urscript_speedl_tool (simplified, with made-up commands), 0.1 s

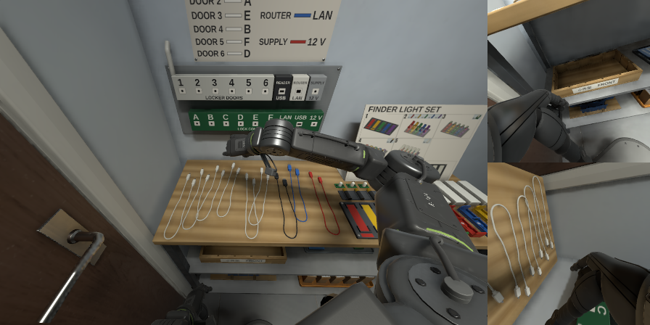R -19 337 446, 1 71 71, -100 0 1, 60, tips 13 -11 103, 13 88 104, 5 36 63, -9 34 56, -18 33 50. L -103 664 102, 39 92 -8, 28 -20 -94, 81, tips 13 10 103, 18 -89 104, 3 -90 105, -11 -90 102, -24 -88 86. Base. Head -24 40. Camera 1326, 0 64 76, 100 0 0

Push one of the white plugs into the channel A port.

right: speedl(in_tool([0.030, 0.128, 0.068, 0.06, 0.01, 0.07]), a=5)
right: rq_move(89)
right: set_thumb([0.000, 0.050, 0.000])
right: set_index([0.000, -0.060, 0.000])
right: set_middle([0.000, 0.000, 0.000])
right: set_ring([0.000, 0.000, 0.000])
right: set_little([0.000, 0.000, 0.000])
left: speedl(in_tool([0.000, 0.000, 0.000, 0.00, 0.00, 0.00]), a=5)
left: rq_move(0)
left: set_thumb([0.000, 0.000, 0.000])
left: set_index([0.000, 0.000, 0.000])
left: set_middle([0.000, 0.000, 0.000])
left: set_ring([0.000, 0.000, 0.000])
left: set_little([0.000, 0.000, 0.000])
set_base([0.000, 0.000, 0.00])
set_head([0.00, 0.00])
